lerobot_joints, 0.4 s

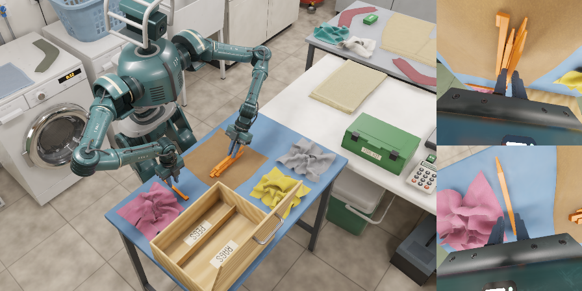R joints 92 56 -117 132 73 -70 84, 314 -203 857, 0 1 -100, 10 99 1, 22. L joints 75 46 -98 110 89 -49 -32, 401 72 856, -1 -51 -86, 100 -2 0, 12. Torso joints 398. Base. Camera 1140 -798 2084, -48 51 -72, 75 66 -4
{"right_j1.pos": 91.9, "right_j2.pos": 56.1, "right_j3.pos": -117.0, "right_j4.pos": 131.7, "right_j5.pos": 73.4, "right_j6.pos": -70.0, "right_j7.pos": 84.1, "right_grip.pos": 20, "left_j1.pos": 74.8, "left_j2.pos": 46.0, "left_j3.pos": -97.8, "left_j4.pos": 110.2, "left_j5.pos": 89.3, "left_j6.pos": -48.8, "left_j7.pos": -32.0, "left_grip.pos": 11, "t1.pos": 398.4, "forward.pos": 0.0, "left.pos": 0.0, "turn_left.pos": 0.0}

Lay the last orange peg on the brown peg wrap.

{"right_j1.pos": 88.1, "right_j2.pos": 53.8, "right_j3.pos": -120.7, "right_j4.pos": 130.9, "right_j5.pos": 66.8, "right_j6.pos": -66.5, "right_j7.pos": 87.7, "right_grip.pos": 20, "left_j1.pos": 73.1, "left_j2.pos": 44.6, "left_j3.pos": -98.6, "left_j4.pos": 108.6, "left_j5.pos": 87.7, "left_j6.pos": -47.2, "left_j7.pos": -32.1, "left_grip.pos": 7, "t1.pos": 398.6, "forward.pos": -0.2, "left.pos": 0.0, "turn_left.pos": 0.0}
